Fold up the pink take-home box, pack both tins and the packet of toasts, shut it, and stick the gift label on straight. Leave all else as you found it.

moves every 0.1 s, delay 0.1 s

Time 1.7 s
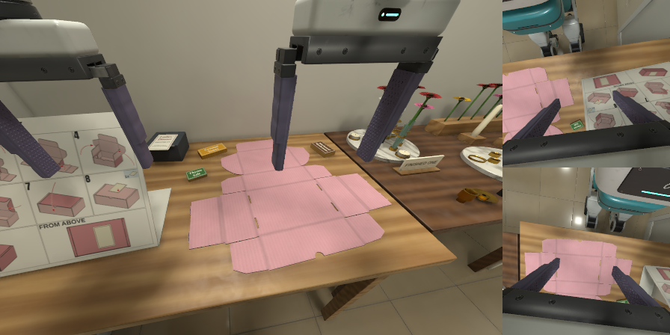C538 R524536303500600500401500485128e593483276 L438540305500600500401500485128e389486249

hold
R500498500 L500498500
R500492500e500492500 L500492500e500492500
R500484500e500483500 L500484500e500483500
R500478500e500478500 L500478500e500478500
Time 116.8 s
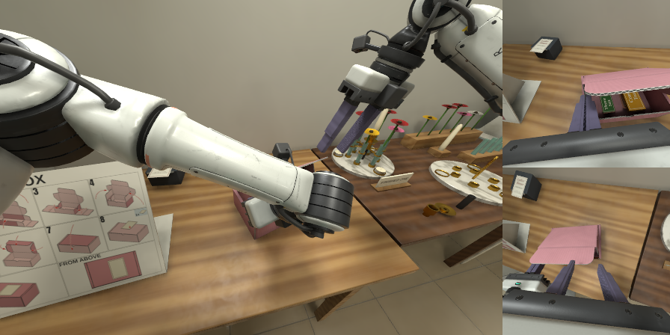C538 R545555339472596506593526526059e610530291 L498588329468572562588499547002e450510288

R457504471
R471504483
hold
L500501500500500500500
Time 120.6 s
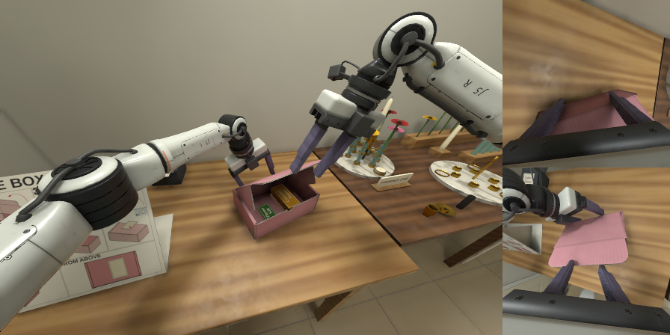C538 R530564331466594501592533518060e609535292 L506609368531593519584464541110e442542295

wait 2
R499504503
R498507505
R500512503
R501517500
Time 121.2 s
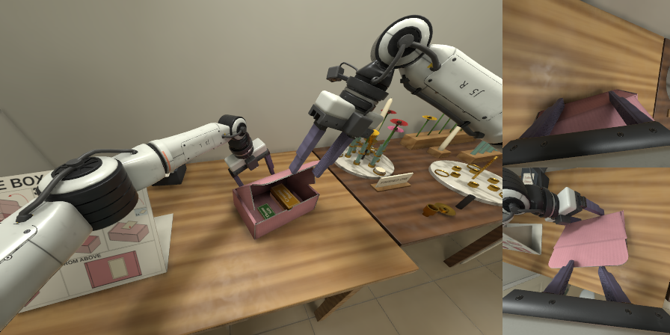C538 R530565331465594501592534519060e609535293 L506609369530593520584464541110e442542295

R502521498
R501522498e507505494
R501524499e506504494
R500524500
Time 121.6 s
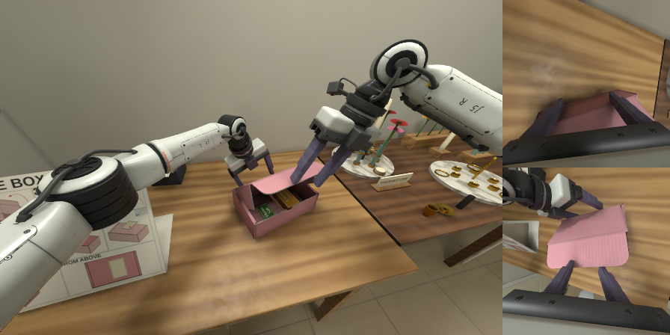C538 R531572329465594500592534518060e611538290 L506609369530593520584464542110e442542295

R499522502
R498520504
R497517507501500499500
R495515509
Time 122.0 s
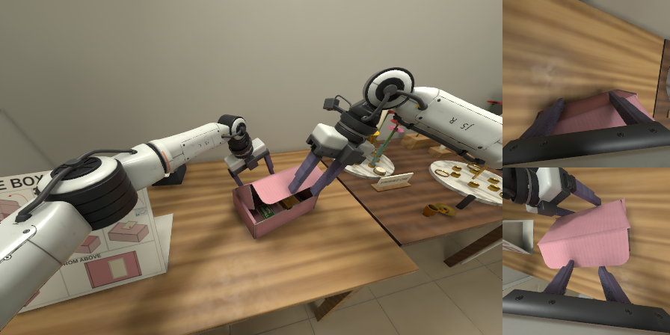C538 R531581329465594501592534518060e613540288 L506609369530593520584464542110e441542295

R494511511
R494508512
R494504512
R495500510501500500520
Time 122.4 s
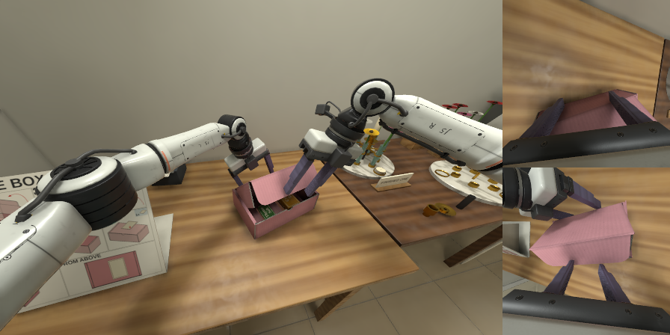C538 R529584333466594501592533519060e611542290 L506609369531593520583464542110e441542295

R500492500
R505481491500501500540
R503461494500501499540
R497446505502502498500
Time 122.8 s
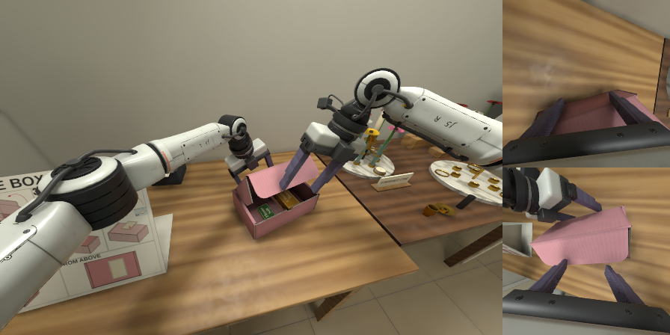C538 R530579333466594501593533518102e610541291 L506609368531593519584464541110e441542295

R493451513509510489500
R492467519516520479500e464459522
R485484525521524474500e452450522
R480496529521523475500e443448518
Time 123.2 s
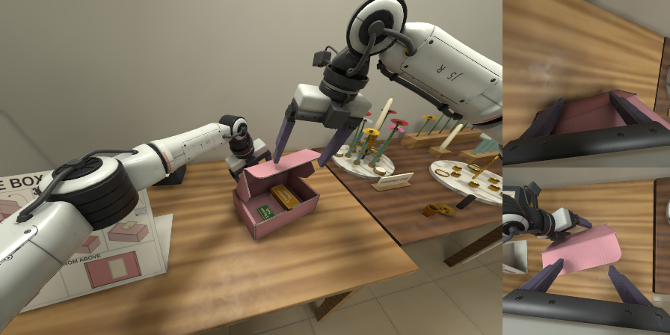C538 R527561339489597521599511503110e601528298 L507609368531593519584464541110e442542294

R487500520513515485500e461466509 L500500500
R496500507505505495500e486488502
hold
hold
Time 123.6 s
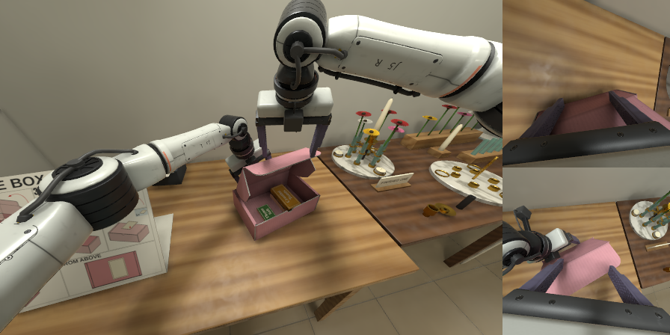C538 R522561346513592536599492485110e584513303 L507609368531593519584464541110e442542294

R499500500
hold
hold
L499500500
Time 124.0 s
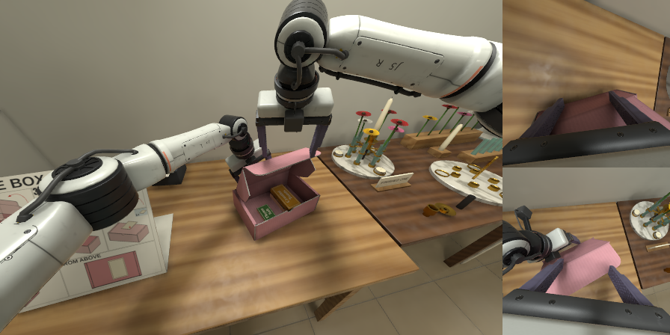C538 R522561346513592536599492485110e585514303 L507609368531593519584464541110e442542294

hold
hold
hold
R499508499501501498500e496496500
R499517498501502498500e498495499
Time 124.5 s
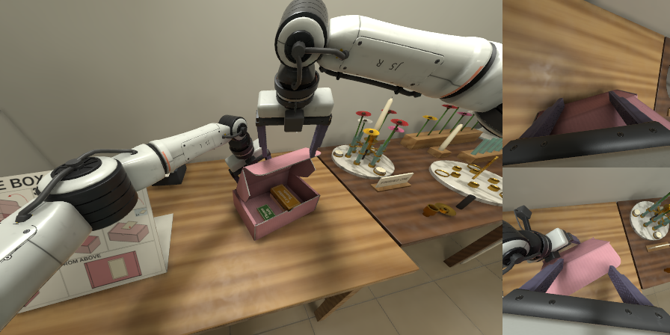C538 R522561346512592536599492486110e585514303 L506609368531593519584464541110e442542294

R502524492493501510500e521509494
R507528486483498524500 L500500501
R509531486477492530500
R508529488477487529500
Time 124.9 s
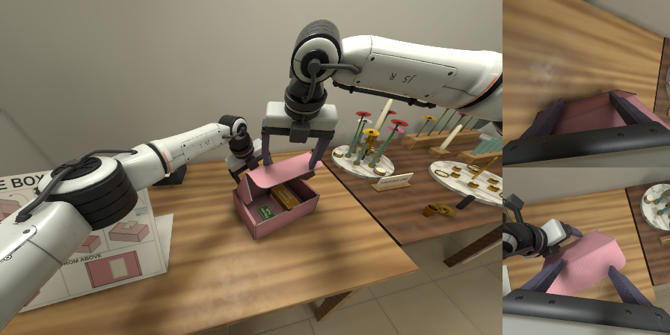C538 R523569342498596526599506486110e594518300 L506609368531593519584464541110e442542295

R505526491484482526500
R504525494492478522500
R503524495499478516500
R502522496504481510500
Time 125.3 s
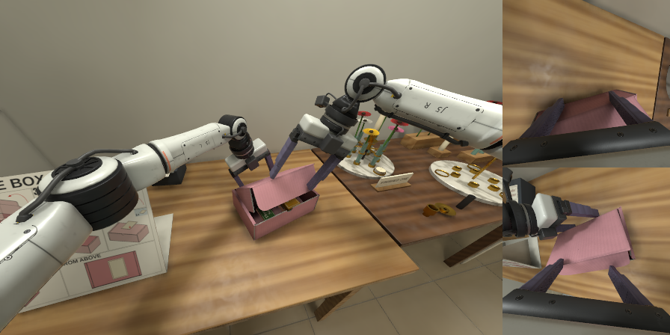C538 R526581338458591496591542505110e609534292 L506609368531593519584464541110e442542295

R502520495507486503500
R503518495509490496500
R503516494510494490500
R502515495509498486500
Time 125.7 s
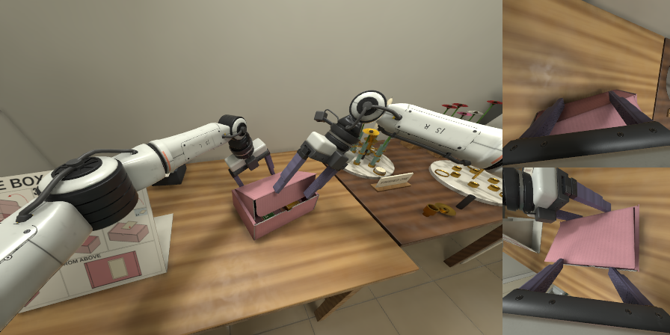C538 R527589335454589494585546527110e612539289 L506609368531593519584464541110e442542295

R502514496506505482500
R502514496503512478500
R502517496502513478500e473489522
R503519496502510480500e473490520
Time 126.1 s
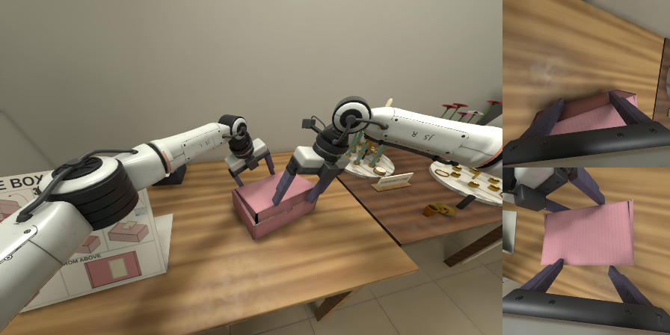C538 R528595333478598503595521524110e608536293 L506609368531593519584464541110e442542295

R503517497501505485500
R502511499500502489500 L498498499
R503491500 L483486499
R505474501 L467473498
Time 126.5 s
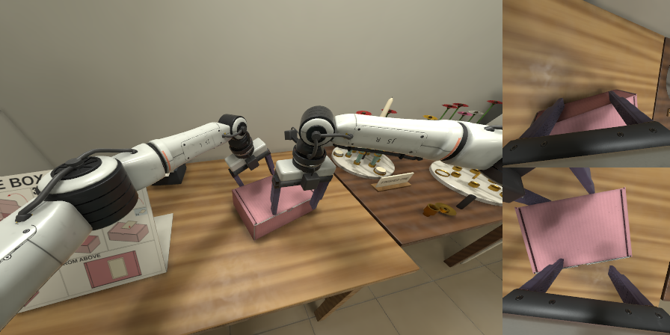C538 R529600331501600505599498515110e598533301 L506608368531593519584464541110e441542295

R504461503 L461465491
R504461503 L464462483
R503477503 L466462481
R501493501 L469465482
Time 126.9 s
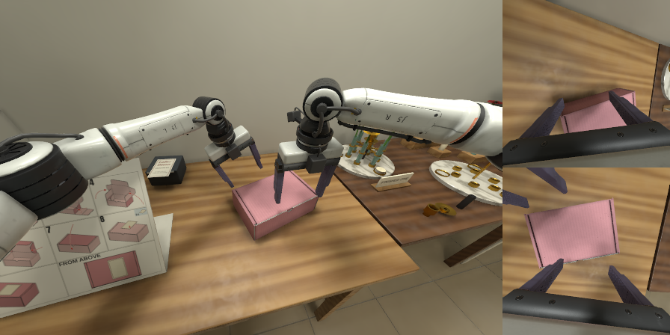C538 R531586332503600505599496515110e598527300 L491595364531593520584464541110e423535293

L481479488
R500500500 L493493496
hold
hold
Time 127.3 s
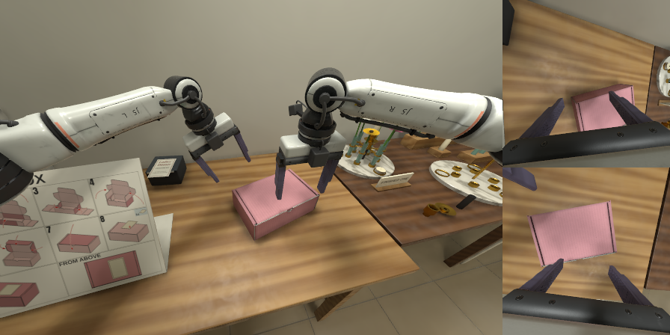C538 R531585332503600505599496515110e598526300 L483585359531593519584464541110e413530290

hold
hold
R492500502500502502460 L491496473499500501500
R484501503500505505460 L482491446499500502500
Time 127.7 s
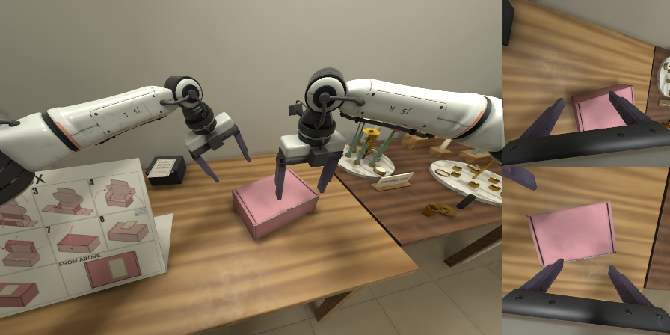C538 R531585332503600505599497514110e598526300 L482585358531593519584464541110e413530290

R480500502500506506460 L476489436499500503500
R478500504500507508500 L476490436498500503500e458487472
R469501507499510512460 L475492437497501503500
R456501509499514515460 L471493437497501503500
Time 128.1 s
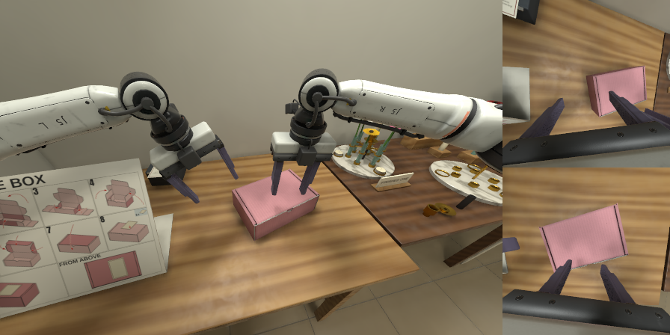C538 R522585334492600505600507504070e595528301 L472581331527595518585468541110e394526280

R445501511499517518500 L465494440496504505500
R439500514499520521500 L460495442495508507500
R438500515499520522500 L455497445494510508500
R437500515500520522500e485512507 L451499448494510509500
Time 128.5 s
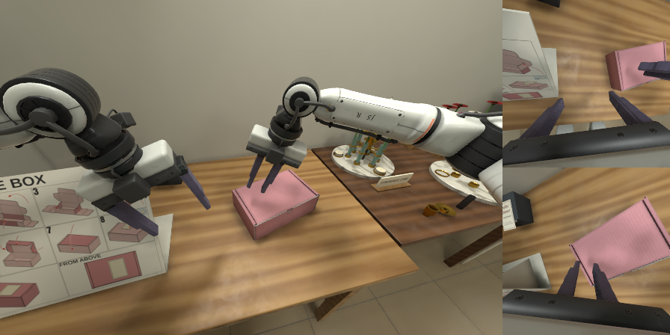C538 R497586340467594508591534477030e589532305 L456578306520597512590477536110e378524265

R437500515500519521500 L449500450494510509500
R438501515499518520500 L453500453494510508500
R439502515499517520500 L470500470496507505500
R440503516500516519500
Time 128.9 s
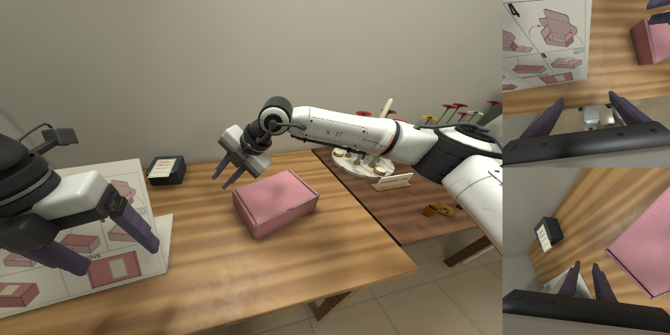C538 R471586347444581520568558454030e580538309 L436578286510599504597489524110e367526248

R440503517500516518500
R440504516500515517500 L500500500499500501500
R441504515500515517500
R441504516500515517500e455523498
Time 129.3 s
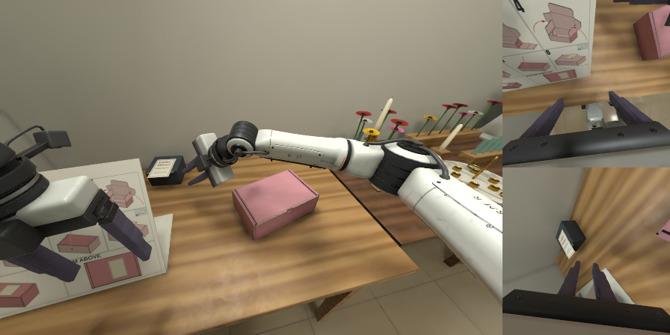C538 R445587354432565533539571441030e565546311 L435578285509600502597491523110e366526245

R441503516501515517500
R446503515501514515500
R467502509500509509500
hold
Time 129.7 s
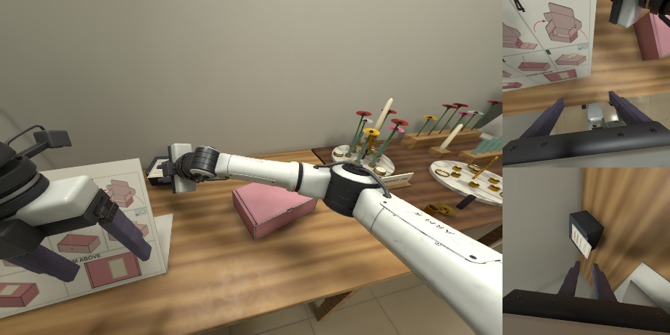C538 R421589360427549547509576435030e545557309 L435578285509600502597491523110e366526246

R500499502501501501500
hold
hold
R489516507501500500496
